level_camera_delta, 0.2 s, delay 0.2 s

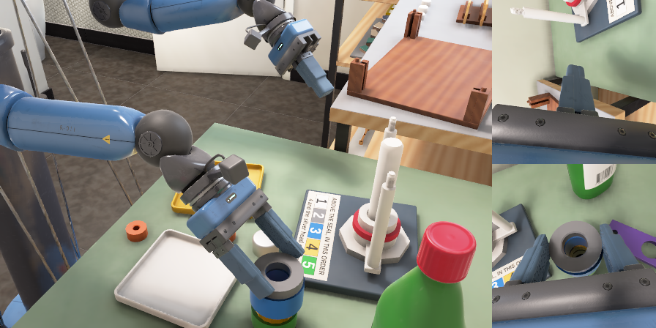R 36 469 426, 66 60 -45, -57 0 -82, 66. L 138 398 794, 54 56 -62, -37 83 42, 0. Base. Camera 1418, -1 58 81, 100 1 0

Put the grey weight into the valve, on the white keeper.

R503435519500493500494 L500500500 B500500500
